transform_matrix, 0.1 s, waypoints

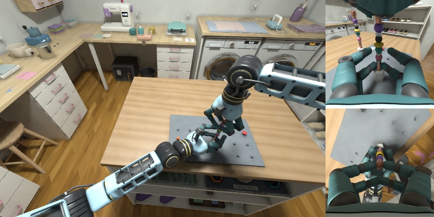R 457 -166 150, 0 0 -100, -79 -61 0, 9, tips 19 -13 107, 19 13 108, -19 5 106, -19 -5 106. L 466 -180 82, 50 -86 -11, -87 -50 0, 32, tips 19 24 131, 19 -24 131, -19 -13 129, -19 9 128. Base. Camera 134 6 561, 69 6 -72, 9 -100 0
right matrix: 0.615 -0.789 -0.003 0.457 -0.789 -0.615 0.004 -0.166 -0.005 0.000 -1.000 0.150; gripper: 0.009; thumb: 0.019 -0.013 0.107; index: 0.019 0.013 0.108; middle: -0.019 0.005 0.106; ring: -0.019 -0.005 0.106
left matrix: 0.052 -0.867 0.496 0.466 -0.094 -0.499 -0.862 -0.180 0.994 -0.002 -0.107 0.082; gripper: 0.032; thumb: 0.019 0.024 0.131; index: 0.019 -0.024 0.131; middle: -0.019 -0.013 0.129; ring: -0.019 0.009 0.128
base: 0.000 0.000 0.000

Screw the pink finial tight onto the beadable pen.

right matrix: 0.143 -0.990 0.001 0.466 -0.990 -0.143 0.001 -0.162 -0.001 -0.001 -1.000 0.151; gripper: 0.001; thumb: 0.019 -0.001 0.098; index: 0.019 -0.005 0.092; middle: -0.019 -0.010 0.093; ring: -0.019 0.010 0.093
left matrix: 0.058 -0.866 0.497 0.465 -0.094 -0.500 -0.861 -0.180 0.994 0.003 -0.111 0.082; middle: -0.019 0.002 0.122; ring: -0.019 -0.004 0.121
